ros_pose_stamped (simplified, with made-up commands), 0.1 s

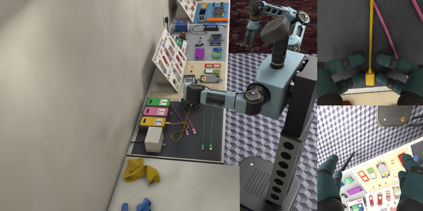R 310 -322 330, 0 0 -100, 0 100 0, 112, tips 19 -66 131, 19 66 131, -19 66 131, -19 -66 131. L 512 89 -6, -1 3 -100, 95 31 0, 18, tips 19 17 109, 19 -17 109, -19 -17 109, -19 17 109. Base. Camera -290 1287 1321, 50 -56 -66, -80 -59 -11
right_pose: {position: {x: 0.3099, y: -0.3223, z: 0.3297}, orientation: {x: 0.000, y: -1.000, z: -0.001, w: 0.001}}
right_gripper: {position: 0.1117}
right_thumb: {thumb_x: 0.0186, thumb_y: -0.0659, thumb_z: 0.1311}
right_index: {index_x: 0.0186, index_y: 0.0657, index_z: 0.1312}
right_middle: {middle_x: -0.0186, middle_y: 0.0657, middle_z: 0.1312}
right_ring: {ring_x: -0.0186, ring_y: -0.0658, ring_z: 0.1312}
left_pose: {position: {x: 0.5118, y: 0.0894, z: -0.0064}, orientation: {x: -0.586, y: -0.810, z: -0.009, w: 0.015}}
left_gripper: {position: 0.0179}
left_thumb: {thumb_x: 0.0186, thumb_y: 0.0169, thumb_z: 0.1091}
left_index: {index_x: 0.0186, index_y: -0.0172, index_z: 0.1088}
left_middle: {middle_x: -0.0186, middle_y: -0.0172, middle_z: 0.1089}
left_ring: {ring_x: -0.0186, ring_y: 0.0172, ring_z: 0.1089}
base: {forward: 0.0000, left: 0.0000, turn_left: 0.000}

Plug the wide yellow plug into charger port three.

right_pose: {position: {x: 0.3096, y: -0.3223, z: 0.3299}, orientation: {x: 0.000, y: -1.000, z: 0.000, w: 0.001}}
right_thumb: {thumb_x: 0.0186, thumb_y: -0.0658, thumb_z: 0.1312}
right_ring: {ring_x: -0.0186, ring_y: -0.0657, ring_z: 0.1312}
left_pose: {position: {x: 0.5116, y: 0.0896, z: -0.0101}, orientation: {x: -0.586, y: -0.810, z: -0.010, w: 0.015}}
left_gripper: {position: 0.0100}
left_thumb: {thumb_x: 0.0186, thumb_y: 0.0120, thumb_z: 0.1091}
left_index: {index_x: 0.0186, index_y: -0.0126, index_z: 0.1087}
left_middle: {middle_x: -0.0186, middle_y: -0.0123, middle_z: 0.1088}
left_ring: {ring_x: -0.0186, ring_y: 0.0122, ring_z: 0.1088}
